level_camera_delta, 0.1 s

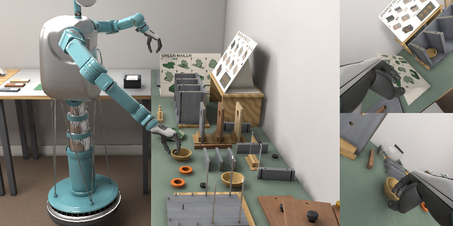R 25 758 1488, 26 95 -14, 85 -30 -44, 23, tips 15 28 124, 21 66 125, 4 66 125. L -96 485 2379, 0 100 0, -100 0 -5, 22, tips 15 -28 125, 21 -65 126, 4 -65 126. Base. Camera 788, 1 36 93, 100 -2 0

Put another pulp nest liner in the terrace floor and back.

R501504500499500501500t500499500i500500500m500500500 L500500500500500500499t500501500i500500500m500500500
